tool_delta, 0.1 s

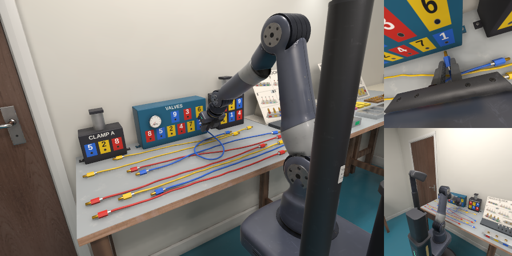R 37 345 972, -31 76 57, 88 1 47, 15. Base. Camera 398, -2 33 94, 100 7 0

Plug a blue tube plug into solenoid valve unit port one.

R501501501500500500486 B500500500
